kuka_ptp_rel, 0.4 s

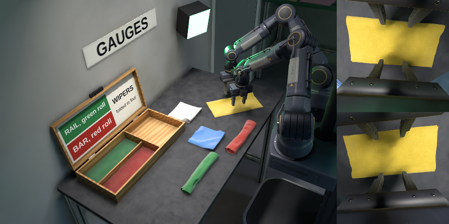R joints 12 47 22 92 -38 56 -107, 493 -162 57, -9 8 -99, 67 74 0, 49. L joints -73 71 -51 97 50 45 -39, 415 -92 54, 9 -8 -99, -67 -74 0, 50. Torso joints 492. Base. Camera -94 1193 1068, 48 -63 -62, -82 -56 -7

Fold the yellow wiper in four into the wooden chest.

R: PTP_REL {A1 0.26, A2 2.57, A3 -1.28, A4 0.15, A5 -1.50, A6 -2.82, A7 0.58}
L: PTP_REL {A1 1.45, A2 2.40, A3 2.04, A4 0.07, A5 2.37, A6 -2.81, A7 -1.69}
